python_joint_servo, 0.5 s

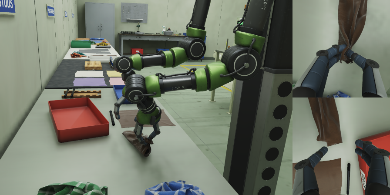R joints -7 2 82 11 -111 -2, 450 -127 902, 22 23 -95, 97 8 24, 69, tips 0 -44 145, 12 43 147, -12 43 147. L joints -14 3 76 25 -108 21, 417 67 878, 11 -21 -97, -98 -19 -7, 0, tips 0 18 143, 12 5 144, -12 6 144. Torso joints 832. Base. Camera 609 937 1316, -21 -93 -29, -98 21 4
right.servo_j([-0.125, 0.043, 1.436, 0.190, -1.932, -0.031])
right.gripper.move(0.069)
right.move_thumb(0.000, -0.044, 0.145)
right.move_index(0.012, 0.043, 0.147)
right.move_middle(-0.012, 0.043, 0.147)
left.servo_j([-0.240, 0.061, 1.323, 0.437, -1.879, 0.362])
left.gripper.move(0.000)
left.move_thumb(0.000, 0.018, 0.143)
left.move_index(0.012, 0.005, 0.144)
left.move_middle(-0.012, 0.006, 0.144)
torso.move(0.832)
base.move(0.000, 0.000, 0.000)

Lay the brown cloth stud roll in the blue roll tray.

right.servo_j([-0.130, 0.043, 1.434, 0.192, -1.929, -0.027])
right.gripper.move(0.080)
right.move_thumb(0.000, -0.052, 0.145)
right.move_index(0.012, 0.051, 0.147)
right.move_middle(-0.012, 0.051, 0.147)
left.servo_j([-0.221, 0.046, 1.351, 0.454, -1.882, 0.329])
left.move_thumb(0.000, 0.003, 0.136)
left.move_index(0.012, 0.016, 0.137)
left.move_middle(-0.012, 0.016, 0.138)
